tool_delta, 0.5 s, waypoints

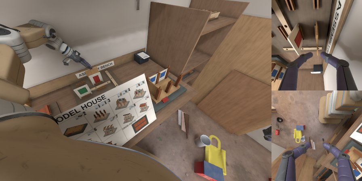R 383 263 47, 0 100 -1, -90 0 43, 34, tips 0 -25 146, 0 25 147. L -353 414 587, 41 87 29, -58 0 81, 21, tips 0 19 146, 0 -19 147. Base. Head 25 50. Camera 551, 0 77 64, 100 0 0

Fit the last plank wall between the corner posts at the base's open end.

R500500500500500500501t500500500i500500500 L524502537501500501500i500500500 B500500500 E499500
